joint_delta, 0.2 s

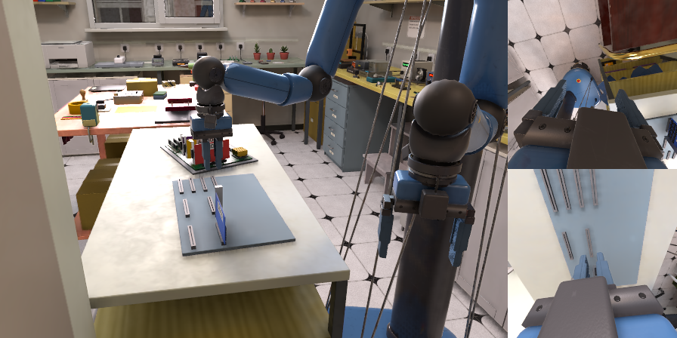R joints -8 14 92 0 -106 106, 515 -153 125, 0 -1 -100, -99 13 0, 18. L joints 29 -6 118 0 -111 25, 354 365 134, 1 1 -100, 81 -59 1, 94. Torso joints 824. Base. Camera 797 744 477, -37 -85 -37, -92 40 0

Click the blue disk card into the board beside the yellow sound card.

R441532455505518585500 B500500500
